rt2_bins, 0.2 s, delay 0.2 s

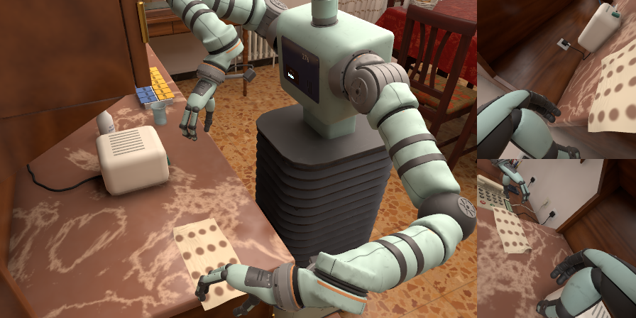R 432 109 140, 9 5 -99, 85 52 10, 36, tips 13 15 105, 18 64 105, 3 64 105. L 524 470 50, 46 -20 -87, -66 58 -48, 50, tips 13 -8 104, 18 -70 105, 3 -70 106. Camera 627 779 584, -32 -73 -60, -92 40 0

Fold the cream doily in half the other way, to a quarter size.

0 128 128 128 128 128 128 142 128 128 128 128 128 128 128 128 128 121 130 123 121 113 104 97 128 128 128 128 128 128 128 128 128
